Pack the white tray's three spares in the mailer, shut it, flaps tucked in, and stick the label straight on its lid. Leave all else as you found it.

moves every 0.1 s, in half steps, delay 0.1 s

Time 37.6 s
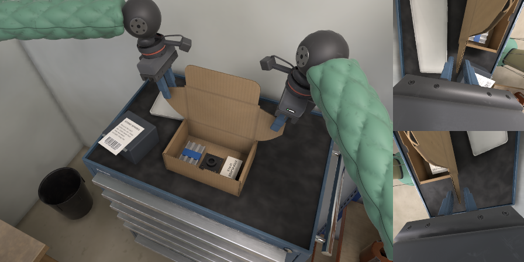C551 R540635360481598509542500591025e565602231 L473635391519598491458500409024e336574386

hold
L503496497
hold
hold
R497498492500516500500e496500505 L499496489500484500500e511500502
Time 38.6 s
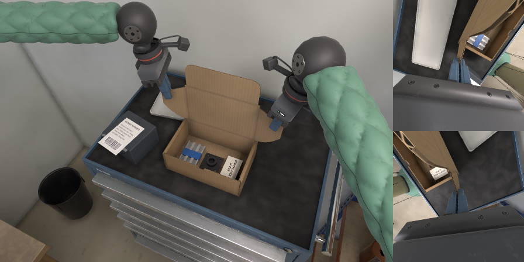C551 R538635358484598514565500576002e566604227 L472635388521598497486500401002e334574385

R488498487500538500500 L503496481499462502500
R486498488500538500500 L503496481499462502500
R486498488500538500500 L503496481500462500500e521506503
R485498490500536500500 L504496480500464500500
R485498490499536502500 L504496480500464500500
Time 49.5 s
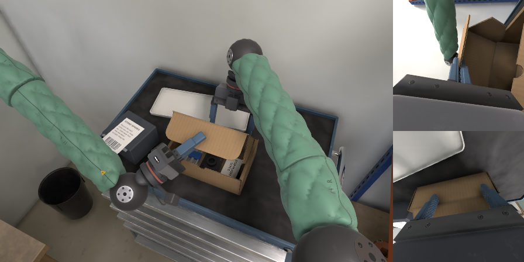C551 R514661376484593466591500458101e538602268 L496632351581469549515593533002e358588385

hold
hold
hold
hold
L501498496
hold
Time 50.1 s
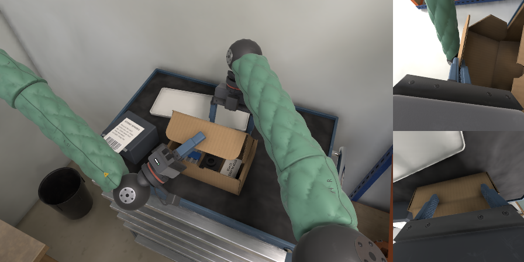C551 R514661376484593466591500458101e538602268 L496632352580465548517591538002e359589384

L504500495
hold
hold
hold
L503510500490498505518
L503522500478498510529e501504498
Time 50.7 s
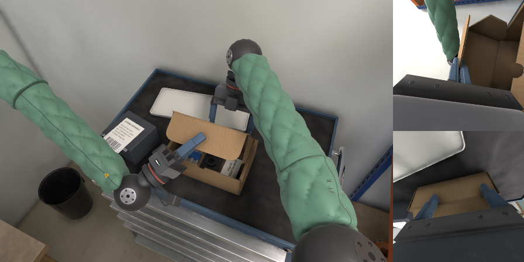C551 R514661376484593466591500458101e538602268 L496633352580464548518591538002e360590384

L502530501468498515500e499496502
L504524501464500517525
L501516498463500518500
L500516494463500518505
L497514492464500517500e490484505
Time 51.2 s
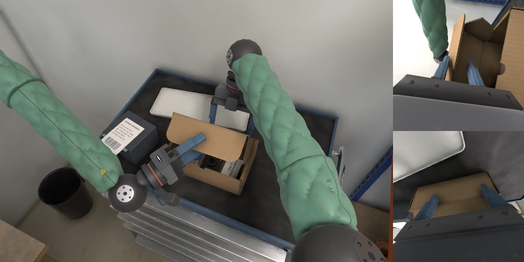C551 R514661376484593466591500458101e538602268 L496638352583487554507599514042e357589384

L498512490464500517503e495480506
L498512490464500517500e495478506
L496510489463500518500e492476506
L496508489463500518500e493472508
L496508489464500517500
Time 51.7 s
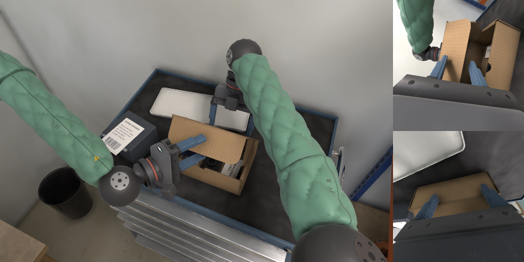C551 R514661376484593466591500458101e538602268 L495641350583516554492598482051e354584386

L496508489464500517500
L496506489464500517500
L496508489463500518500e501464508
L495512488466500518493e503464508
L495518488468500515500
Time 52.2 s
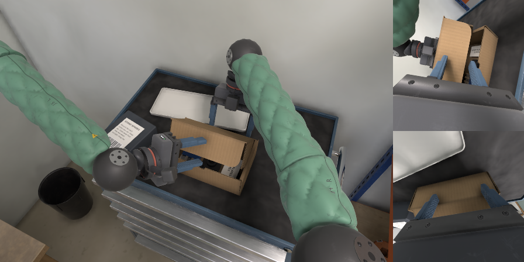C551 R514661376484593466591500458101e538602268 L494643347578544544479586453051e352577387

L495528488474500512490
L495538488485498508500
R498498496 L496542486
L496542486502500501500
L496540486504500498497e510526495
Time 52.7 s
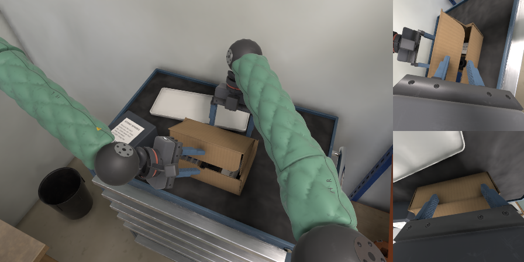C551 R514661376484593466591500458101e538602268 L493651344574556536473574439041e352577387

L496534489504500498500
L498526490
L498514493
hold
hold
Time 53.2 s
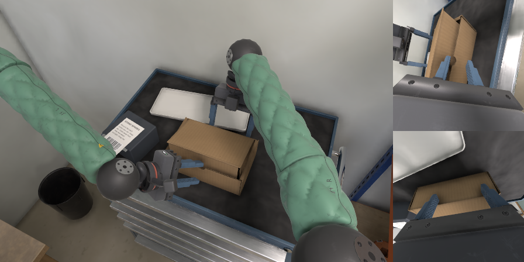C551 R514661376484593466591500458101e538602268 L492658342575554537473577441038e353583386

hold
R501480498e493478520
R500464500500500500497e501460520
R494454489504500498500e515466505
R482456471508500497493e526476488
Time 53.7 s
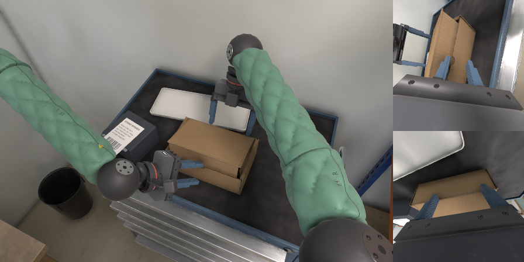C551 R514656376485593466591500458099e540598269 L492659342575555537473576441038e353583386

R468462451511498496500e535490469
R459464438512500495496e535504459 L500498494
R451466431514500493500e532512457 L490498475503500500500
R451466434515500495500e527512460 L472498459504500498500
R453476438514500496500e521512463 L442496476512500495500
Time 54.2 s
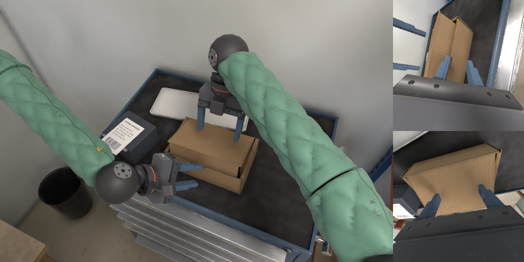C551 R504647362490597477591500459090e552596257 L490659339575554538473577442038e353584386

R459490443511500496500 L417496504521500491500
R471516457505500497500 L401496523523500488500e397500487
R485538474 L397496533523500488495e391492482
R495546485500500500500 L399496534525502490500e392486478
R498544490 L400494530526502488490e393486474
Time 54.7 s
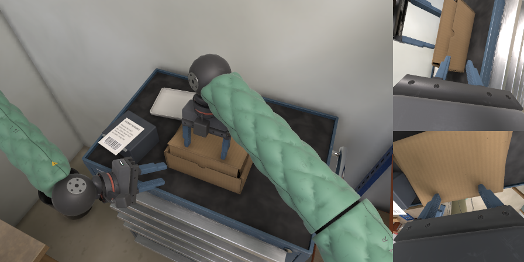C551 R496650352493598484591500459090e556601247 L466658343579540546480588457034e331585382

R501534493 L399496528526500488500e394486469
R502522494 L402494531526500488495e400480466
R501512496 L399494531526500488500e404474464
R501504496 L400494530523500488500e412472464
L408496526522500490500e424474466
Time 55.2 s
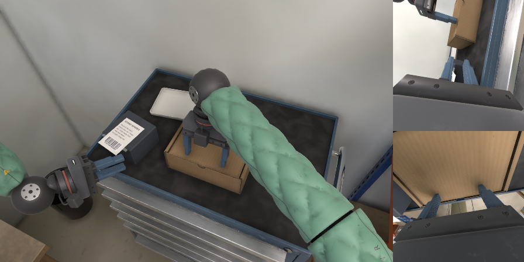C551 R496657351493598484591500459090e556604245 L439657352583520553490597480023e302580373

L417496526522502490500e435476468
L437498524518502492500e459482477
L456498523514500493500
L483498517508500497500
L501498511504500498500
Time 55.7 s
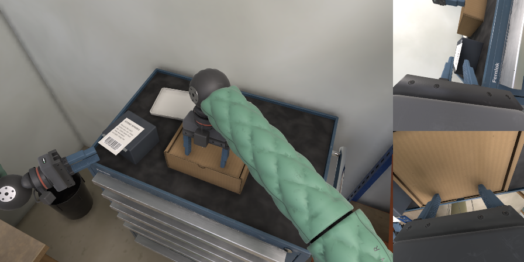C551 R496657351493598484591500459090e556604245 L421657359584505554497600496023e286574365

L506496505
hold
hold
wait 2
R502478501508500497477 L521498510
R505458510515500495466 L538500523
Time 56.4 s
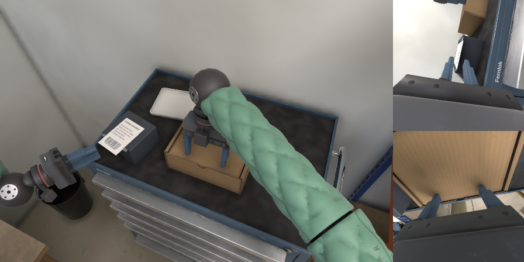C551 R496657351493598484591500459090e556604245 L421657360584504554498600497023e286574365

R516450530515500495500 L541498525503500500500
R525454548510500495488 L530498521503500500477
R527456558507500495500 L516498509500500500500
R524462558505500497493
R524466552507500498500
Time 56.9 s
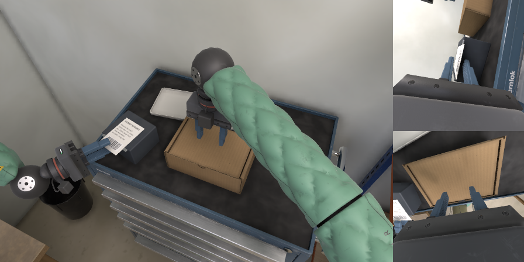C551 R501647361497600494591500459050e556598249 L430658366584503554498600497022e291576368

R523470544507500498493e485476535
R515480529507500498500e489480528
R508488515505500497500e490490518
R505494504
hold
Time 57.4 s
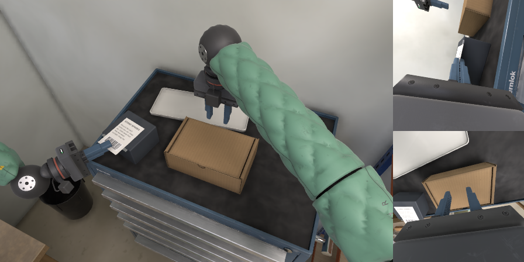C551 R505641372499600499591500459036e555593255 L430658366584503554498600497000e291576368

hold
hold
hold
L498480499500494500500
L499458502499488502500e502488504
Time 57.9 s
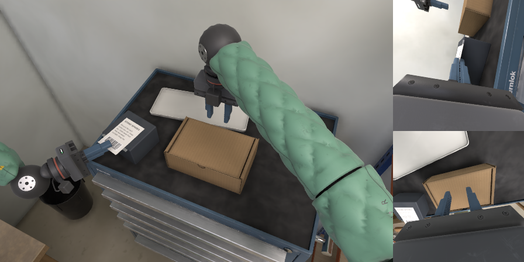C551 R505641372500600499591500459036e554593255 L430657366584503554498600497000e291576368

L500440503499486502500e496482502
L507432501499486502500e497482503
L539446494499486502500e534506519
L574468485500488500500e579530540
L595486479500492500500e605542546
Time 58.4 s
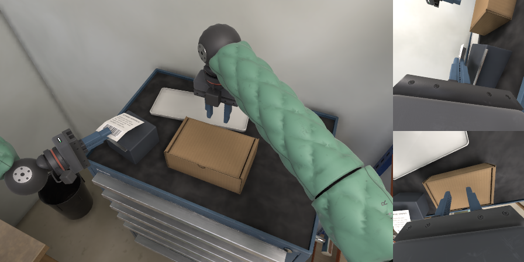C551 R505640372500600500591500459036e555593255 L435643366577505564497600495000e292573369

L601496479500494500500e612546542
L600500476500494500500e612546536
L599498472e613544529
L596496472500498500500e609538523
L595496473499498502500e609534518
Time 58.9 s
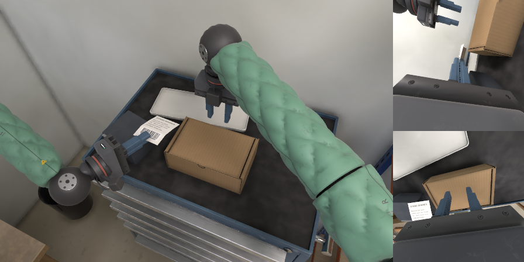C551 R506641372500600499591500459036e554593255 L462643361573505568497600495000e320585379

L599498475e610532513
L595500476500498500500e607530508
L589500477500496500500e600528504
L578498480e585524500
L560496483500498500500e568518498
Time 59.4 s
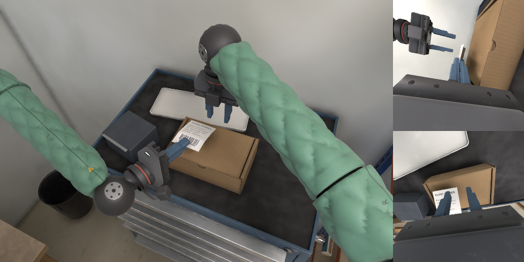C551 R506641372500600499591500459036e554593255 L487643355572506569497600494000e348594382

L547498485500498500500e555514498
L532498488500498500500
L519498493500496500500
hold
hold
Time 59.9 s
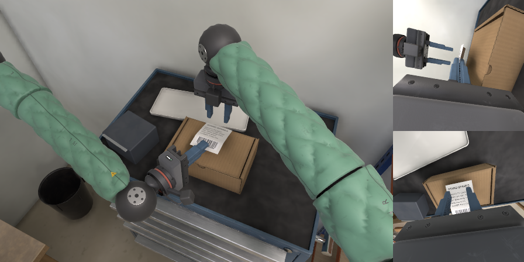C551 R505641372500600499591500459036e554593255 L497644353570506571497600494000e361598381

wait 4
L500496497
hold
hold
L498496496
hold
R500500497 L500500497
R500520497 L501512498
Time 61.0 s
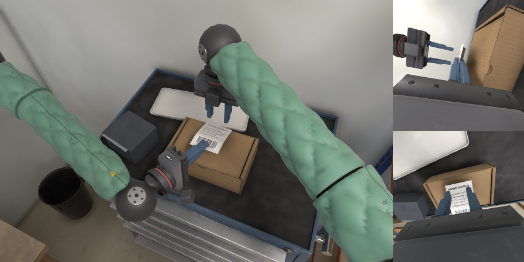C551 R505641372500600499591500459036e554593255 L497643354570506571497600494000e361598381

R501540498 L501526498
R501550498 L501534498e511514494
R501548498 L500532500500498500500e512512495
R500540497 L500518497
R500528497
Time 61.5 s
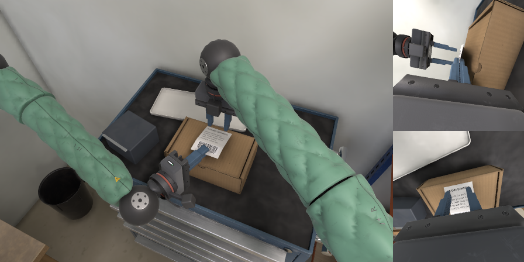C551 R506651373500600499591500459036e553598255 L497650354569506572497600494000e362601380

R500520497
R500514497
R500506497
hold
hold
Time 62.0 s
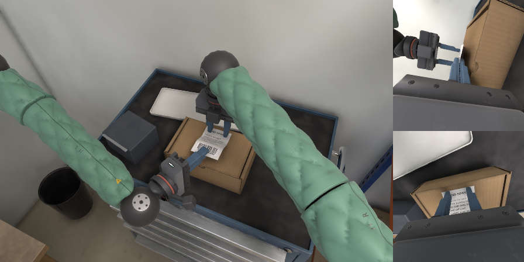C551 R505657372500600499591500459036e551600254 L497651354569506572497600494000e362601380

L500496497500500500512
L499494492
L491494468
L483498443
L483510437e515524489
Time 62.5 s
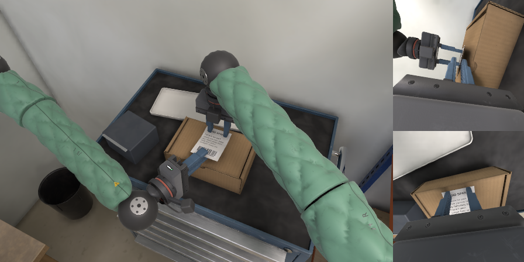C551 R506657372500600499591500459036e551600254 L495651350569507572497600493012e362602379

L491524452e520522489
L501530480
R500502497 L509524502
R495502488 L508512507
R490502475
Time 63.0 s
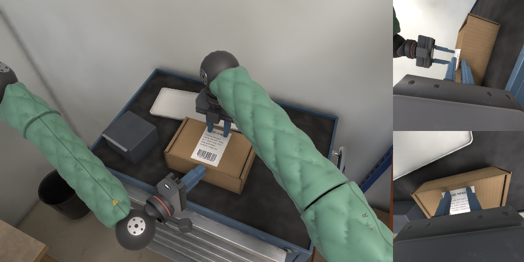C551 R505657372500600500591500459036e551600254 L495657344569506572497600494012e365608376

R485504463 L500498497
R481504455500500500500
R478504449e510510479
R478504449
R481502452
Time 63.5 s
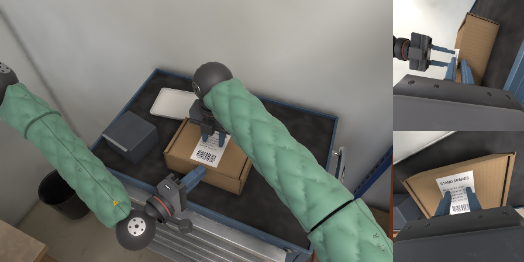C551 R501657363501600501591500459036e555602249 L495658343569507572497600493012e365608376

R480502453
R480502453
R483502459
R488502471
hold
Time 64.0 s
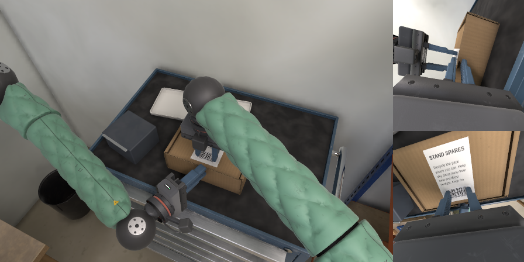C551 R497657353501600501591500459036e558605242 L495658344569507572497600493012e365608376

hold
hold
R500476497499500502508 L484496481500500500512
R503448497499500502532e506476511 L466492466500500500540e489504498
R512418492e515462507 L449476458500500500538e477496502
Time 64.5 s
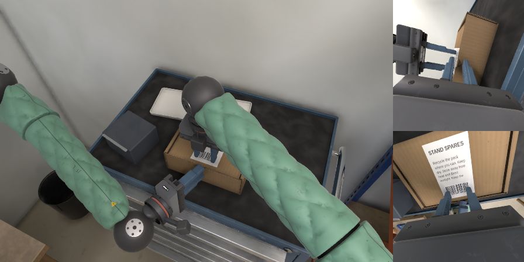C551 R496655352500600500591500459036e558605241 L492657342569507572497600493031e364609376

R520406483500500500530e521458500 L439458463503500500528e465486507
R526406480 L440448472e460480510
R528418480 L446446483500500500500e458476511
R527428484 L457450489e464474511
R522448484 L467462492
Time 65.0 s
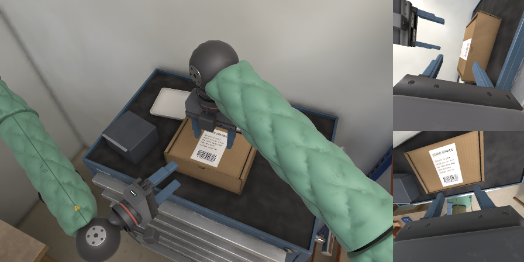C551 R502632348500600500591500459070e564594240 L477646335569507572497600493070e354605378

R514464491 L478474494
R509476492 L487484497
L495490496
hold
hold
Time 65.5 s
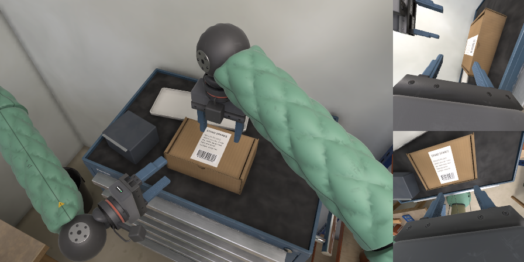C551 R505625347500600500591500459070e567590238 L473641334569507572497600493070e349602379

hold
hold
hold
hold
hold
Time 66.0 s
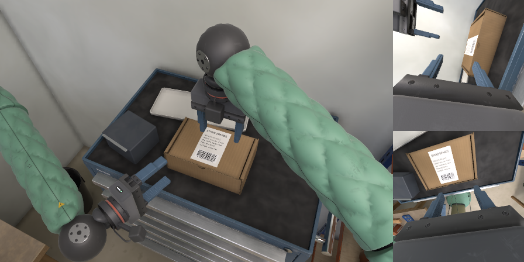C551 R505625347500600500591500459070e567590238 L473641334569507572497600493070e349602379

hold
hold
hold
hold
hold
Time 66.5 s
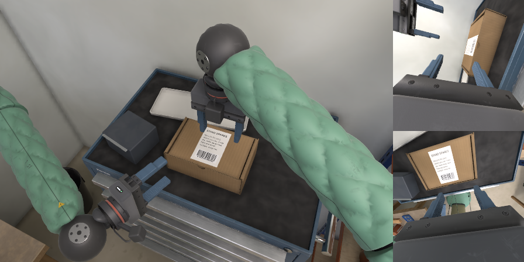C551 R505625347500600500591500459070e567590238 L473641334569507572497600493070e349602379

done
